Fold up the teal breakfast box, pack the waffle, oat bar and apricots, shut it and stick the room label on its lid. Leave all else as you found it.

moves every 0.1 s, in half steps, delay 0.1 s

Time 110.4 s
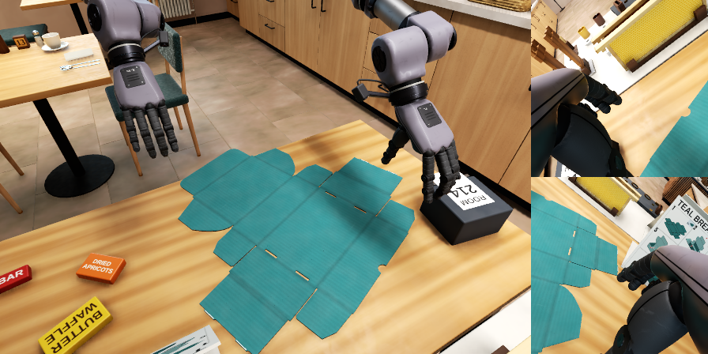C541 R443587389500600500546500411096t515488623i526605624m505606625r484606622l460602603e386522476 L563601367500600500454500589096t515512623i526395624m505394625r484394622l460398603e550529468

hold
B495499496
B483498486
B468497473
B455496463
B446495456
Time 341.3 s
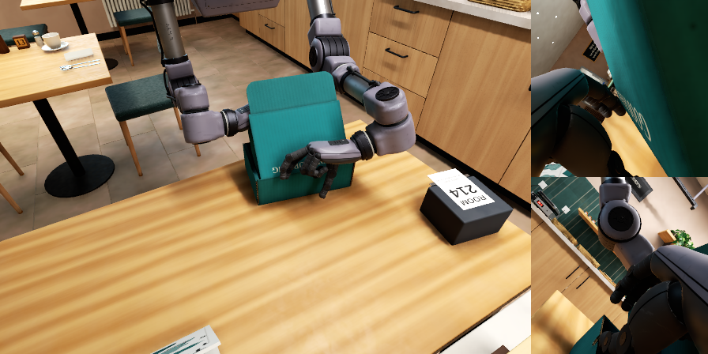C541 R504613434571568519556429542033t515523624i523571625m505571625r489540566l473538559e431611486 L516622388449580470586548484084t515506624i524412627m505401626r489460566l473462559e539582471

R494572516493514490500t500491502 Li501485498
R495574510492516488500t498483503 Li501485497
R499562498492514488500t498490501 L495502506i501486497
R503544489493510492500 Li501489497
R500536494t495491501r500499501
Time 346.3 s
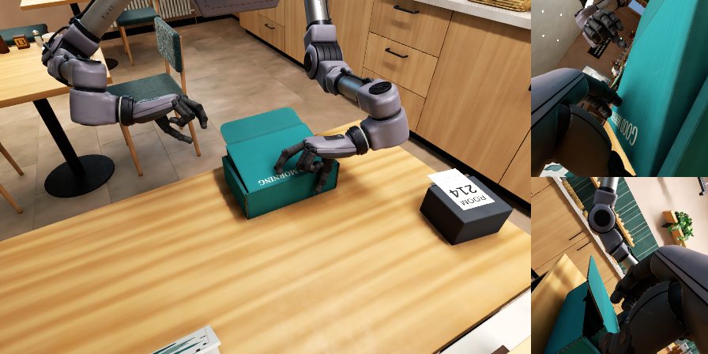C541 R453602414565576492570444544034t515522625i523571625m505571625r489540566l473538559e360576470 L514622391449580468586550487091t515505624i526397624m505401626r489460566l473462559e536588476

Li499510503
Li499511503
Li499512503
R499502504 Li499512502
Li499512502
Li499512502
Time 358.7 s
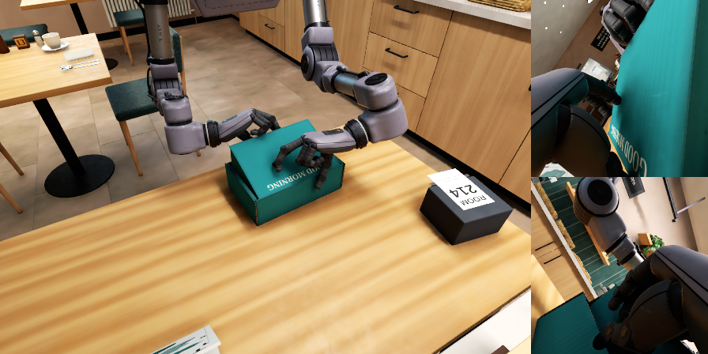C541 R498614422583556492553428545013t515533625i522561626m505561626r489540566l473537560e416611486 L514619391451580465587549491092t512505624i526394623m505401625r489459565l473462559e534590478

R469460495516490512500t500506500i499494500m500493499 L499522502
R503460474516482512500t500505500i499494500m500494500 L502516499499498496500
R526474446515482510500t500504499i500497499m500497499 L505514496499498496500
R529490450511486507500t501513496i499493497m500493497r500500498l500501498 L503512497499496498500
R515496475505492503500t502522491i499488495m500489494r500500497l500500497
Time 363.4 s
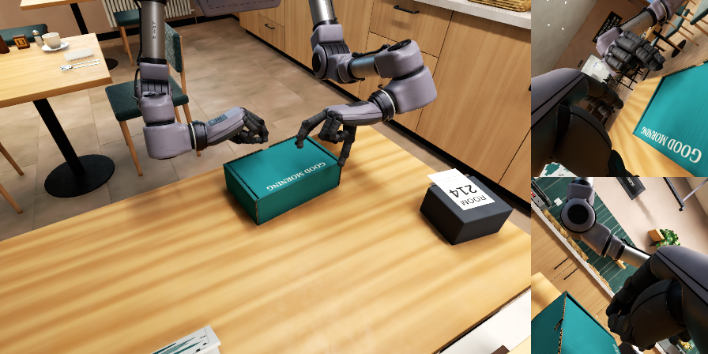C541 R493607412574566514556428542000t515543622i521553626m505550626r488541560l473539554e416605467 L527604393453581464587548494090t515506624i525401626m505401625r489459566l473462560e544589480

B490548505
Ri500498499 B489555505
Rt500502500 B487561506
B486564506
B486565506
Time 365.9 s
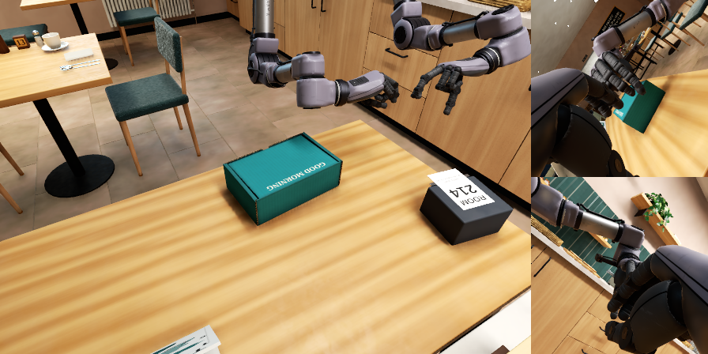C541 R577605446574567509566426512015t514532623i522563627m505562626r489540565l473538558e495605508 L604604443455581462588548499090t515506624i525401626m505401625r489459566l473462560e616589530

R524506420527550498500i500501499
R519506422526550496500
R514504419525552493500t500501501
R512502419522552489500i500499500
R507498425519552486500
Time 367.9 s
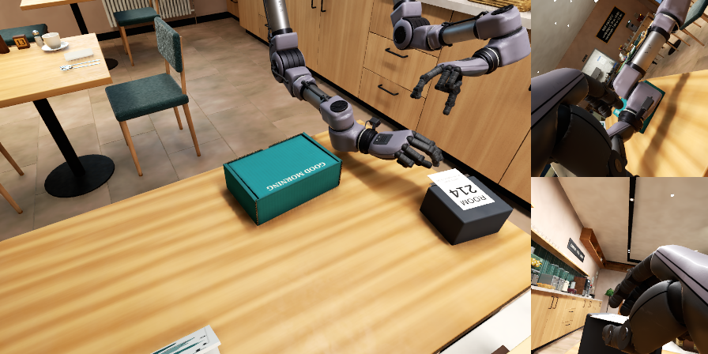C541 R592620399579543456515417446018t515532624i522565625m505563625r489540565l473538559e513600501 L604604443455581462588548499090t515506624i525401626m505401625r489459566l473462560e616589530

R510500457498500501500t500503499i500498499m500499499r500500499l500500499
R503498480t500500501i500499500m500499500r500501500l500500499
Rt500502500i500499500r500500499
R501502502t500497501i500502501m500502501r500500501l500500501
Rt500502500i500499500m500498500
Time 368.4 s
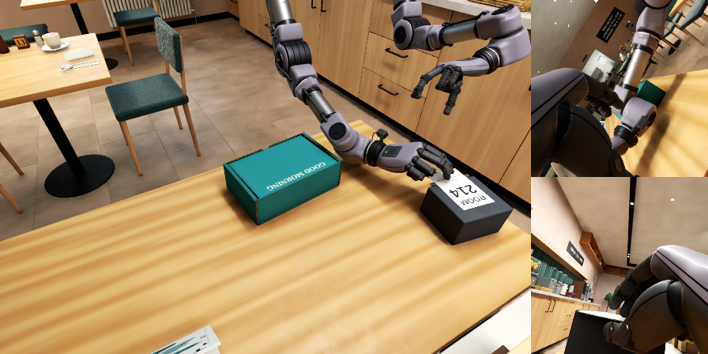C541 R594621391579542456515416448014t515533624i522562625m505562625r489541565l473538559e516590488 L604604443455581462588548499090t515506624i525401626m505401625r489459566l473462560e616589530

Rt500504500i500496500m500496500
Rt500505500
Rt500505500i500496500m500496500
Rt500504500i500496500m500501500
Rt500505500i500496500
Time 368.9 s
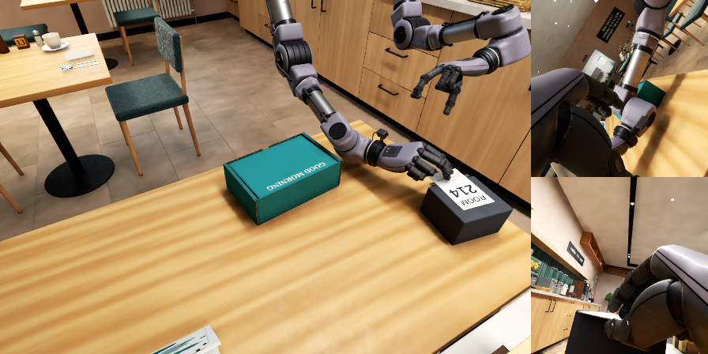C541 R595621391579542456515416448007t515537625i521559625m505560626r489540566l473538559e516589487 L604604443455581462588548499090t515506624i525401626m505401625r489459566l473462560e616589530

Rt500499500i500495500
Ri500495500
Rt500503500i500500499m500499500
Rt501509498i500499499m500497499r500500499l500500499
Rr500500497l500500497
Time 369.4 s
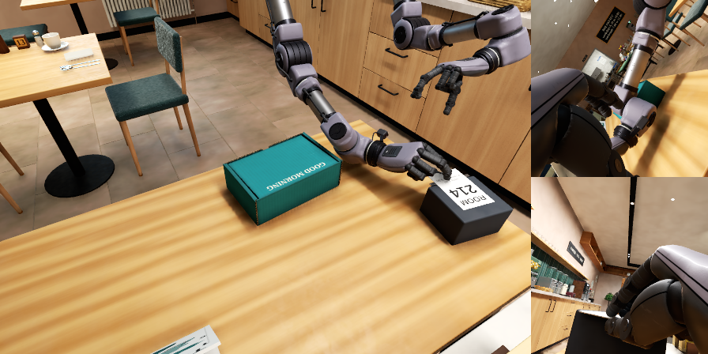C541 R595621391579542456515416448003t515539625i521553625m505561625r489540566l473538559e516589487 L604604443455581462588548499090t515506624i525401626m505401625r489459566l473462560e616589530

Rt500507497i500498499m500496498
R501486502493500498500i500496499m500496498r500500497l500500498
R499468504486500496500t500505498m500496498r500500497l500500498
R497454509482500495500t501504499l500500498
R496452514484500496500t502503499m500499500r500500497l500500498
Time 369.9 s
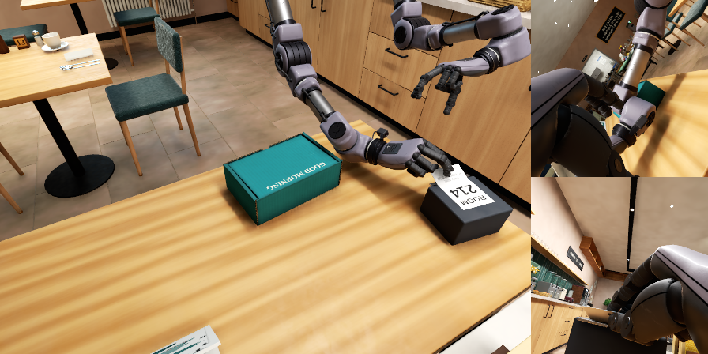C541 R595617391580538454514413452000t514544623i521555625m505558624r489540562l473538556e516590488 L604604443455581462588548499090t515506624i525401626m505401625r489459566l473462560e616589530

R494454516488500495500t502504499l500501498
R496452516488500495500t502503499i500497498r500501498
R496452514486500496500
R498454513488500495500i500497499r500501499l500501499
R497466509491500497500t501503499
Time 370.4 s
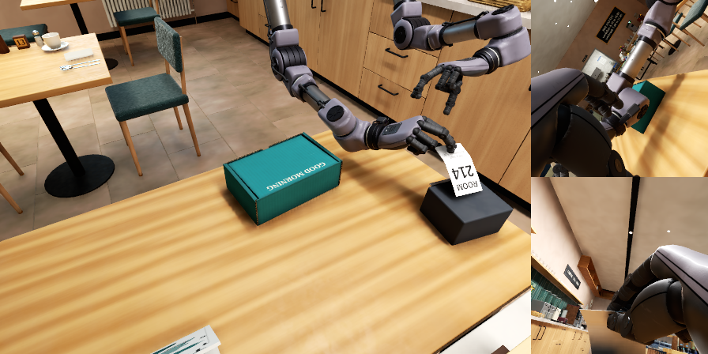C541 R594604395581529449510407463000t515543624i521554625m505558624r488541558l473539553e513596495 L604604443455581462588548499090t515506624i525401626m505401625r489459566l473462560e616589530

R499484504
hold
hold
R516474512497488497500
R530450523494476495500
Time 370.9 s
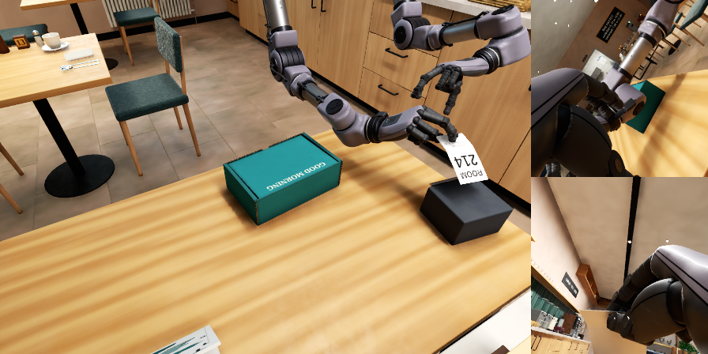C541 R593600396581526448509406467000t515543624i521554625m505557624r488542558l472539553e512597496 L604604443455581462588548499090t515506624i525401626m505401625r489459566l473462560e616589530

R538452529497470497500
R539470532499468502500
R537484535502466506500
R532492532504468507500
R518496520504480505500
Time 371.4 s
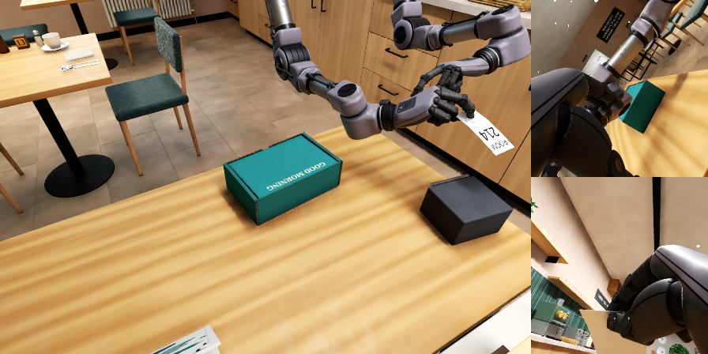C541 R603591405592525471517405473000t515543624i521554625m505557624r488542558l472539553e516594494 L604604443455581462588548499090t515506624i525401626m505401625r489459566l473462560e616589530

R506500507
R500502500500498500500
R500500500
hold
B500499499
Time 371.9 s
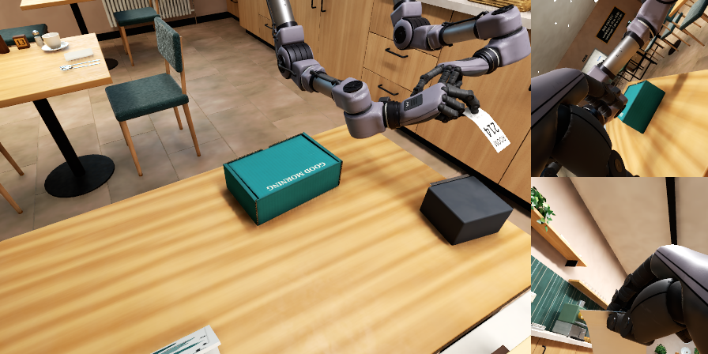C541 R606590407594527480521406473000t515543624i521554625m505557624r488542558l472539553e518593492 L604604443455581462588548499090t515506624i525401626m505401625r489459566l473462560e616589530

B500493491
B499482477
B497470461
B495459446
B494451437
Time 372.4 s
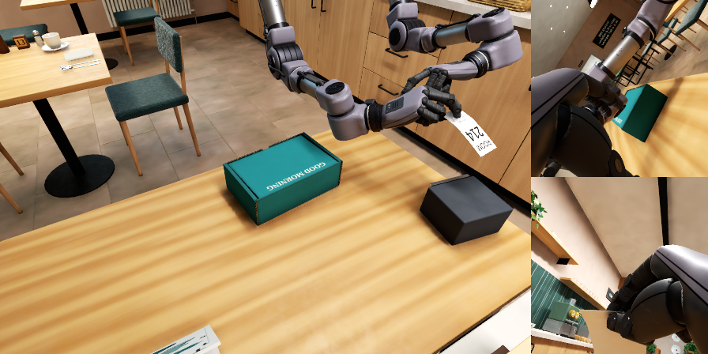C541 R589590402593527474519406472000t515543624i521554625m505557624r488542558l472539553e506593492 L590604437453581465588548493090t515506624i525401626m505401625r489459566l473462560e607589523

B494447431
B494446430
B494448432
B495456442
B496464452
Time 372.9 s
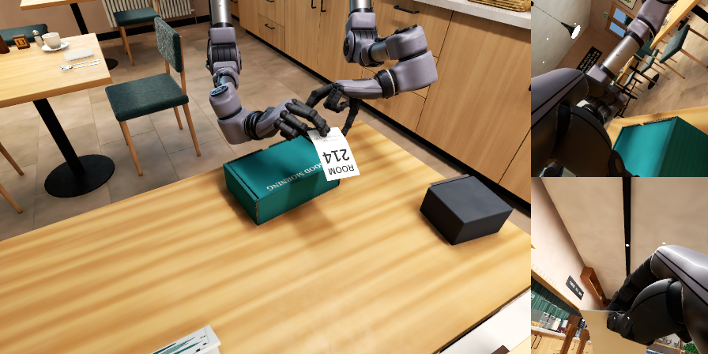C541 R517590390583527452512406468000t515543624i521554625m505557624r488542558l472539553e460593498 L526604424445581477583548472090t515506624i525401626m505401625r489459566l473462560e565589503

B497476468
R508500500 B499488484
hold
hold
hold
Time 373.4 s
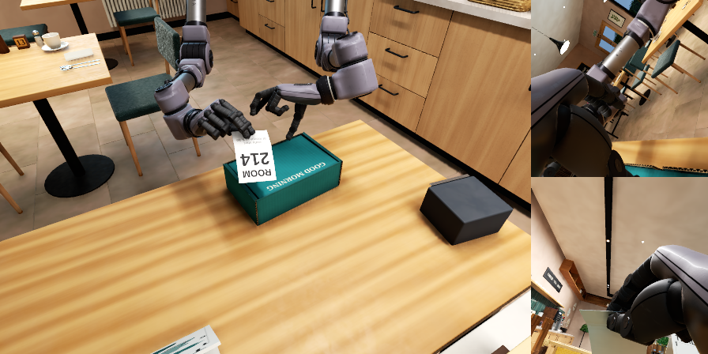C541 R487590391578527443509406467000t515543624i521554625m505557624r488542558l472539553e442593504 L500604424444581483580548463090t515506624i525401626m505401625r489459566l473462560e546589498

hold
hold
hold
hold
hold
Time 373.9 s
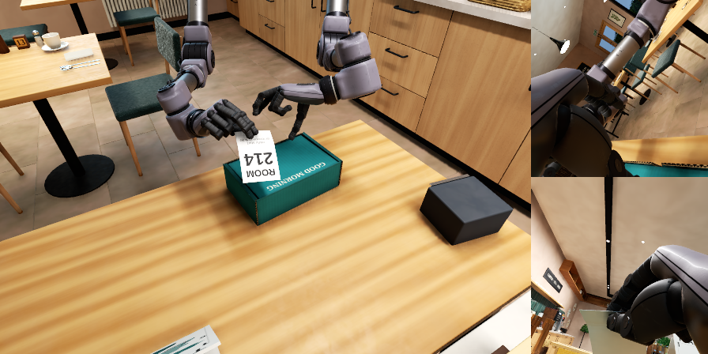C541 R488590391578527443509406467000t515543624i521554625m505557624r488542558l472539553e442593504 L501604424444581483580548463090t515506624i525401626m505401625r489459566l473462560e547589499

R524514532500482500500 L512492484510484505500t500499500m500501500
R549528567500462500500 L526486469517466509500t500496500i500504500m500505500
R557540585501454498500 L539494461522458512500t500495500
R547542582501458498500t501504499i500496498m500498499 L541506461523458514500t500495500i500504500m500505500
R526528553499472498500t501505499i500495498r500501499 L544512460522458517500t500495500i500504500m500505500
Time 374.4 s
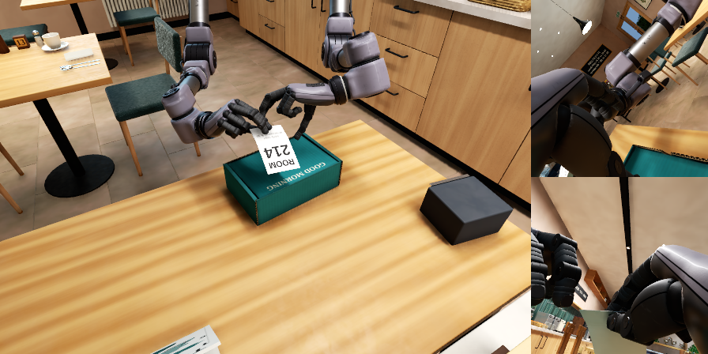C541 R496595403588527461515406469000t515543624i521554625m505557624r488542558l472539553e443594506 L506602418443580481582555485082t515502625i525405626m505405625r489459566l473462560e552590500

R509508518500488500500t501506498l500501499 L549514461520458517500t500495500i500504500m500505500
Rt501507498i500495499r500501499 L559514451520454517500t500495500i500504500m500501501
Rt502508497 L565514443522450517500t499496500i500504500m500502501
Rr500500499l500500499 L549512454517460509500t499496500i500504500m500502501
Lt500496500i500504500
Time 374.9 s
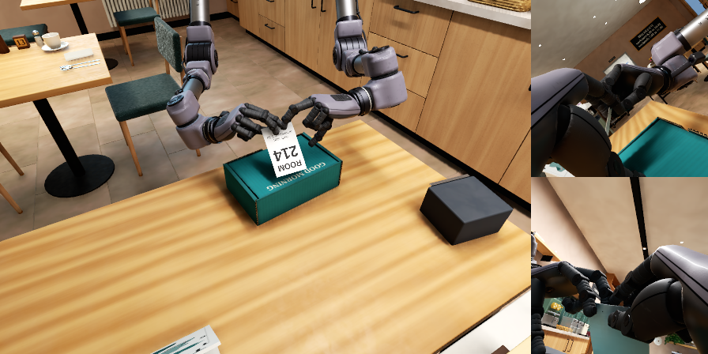C541 R501598408592527472518407469000t516546623i522561627m505556623r488543557l472540552e445593505 L518605409439574473571567521074t515495624i524410626m505402625r489459566l473462560e562594505

L500500494507492502500t500496500i500504500
Rt500501500i500497499m500500501 Lt500496500i500504500
Rt500499501i500498499m500501501r500500502l500499502 Lt500496500i500504500
Rr500499503 Li500505500
Rr500499503l500499503 Lt500497500i500505500
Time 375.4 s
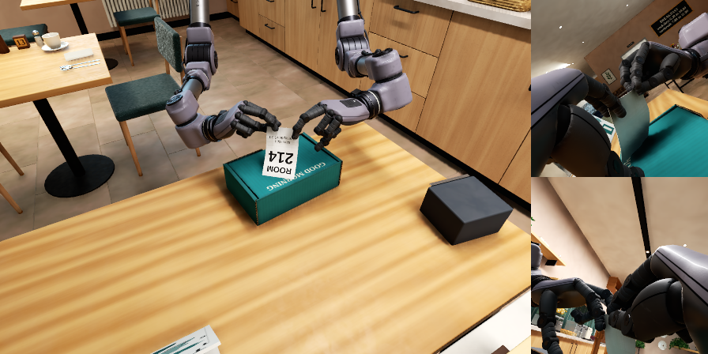C541 R500599410592527473518406471000t515546623i521555626m505557624r488543556l472540551e444595506 L520606406439574472568567531066t515489624i524416626m505401625r489459566l473462560e563594505

Rr500499502 Lt500497500i500505500
R502500499t501502499 Lt500497500i500505500
Rt501503499i500496499m500499500 Lt500497500i500505500
Rt501502499 Lt500497500i499505500
Li499505500
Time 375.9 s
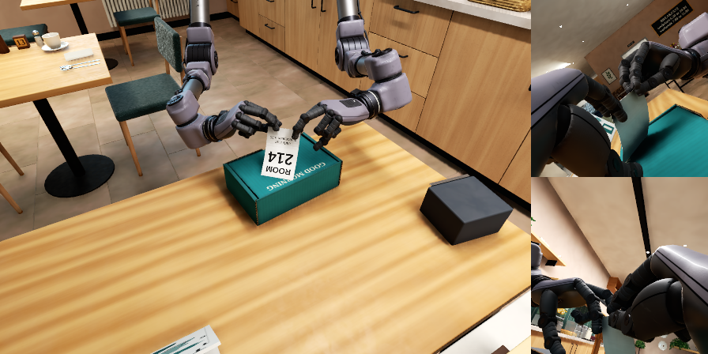C541 R500599410592527473518406471000t515546623i521555626m505557625r488541560l473539554e444595506 L520606407439574472568567531058t515485625i523423626m505401625r489459566l473462560e563594505

Lt500497500i499506500
Li499506500
Rt501501500i500497499 Lt500497500i499506500
Lt500497500i499506500
Li499506500
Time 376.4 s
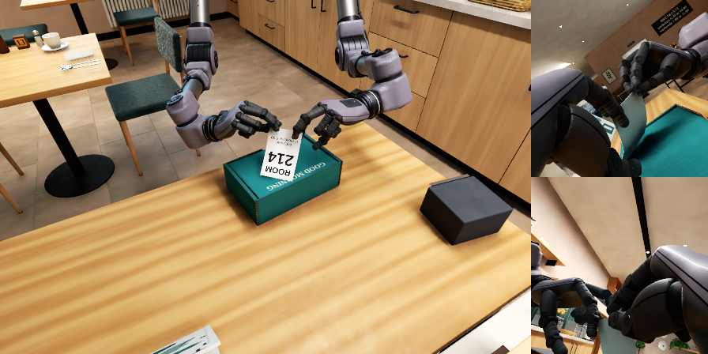C541 R500599410592527473518406471000t515545623i521555626m505557625r488541560l473539554e444595506 L520606407439574472568567531050t515481625i522431626m505401625r489459566l473462560e563594505

Rr500500501 Lt500497500i499506500
Lt500497500i499507500
Lt500497500i499507499
Lt500497500i499507499
Lt500496500i499506500
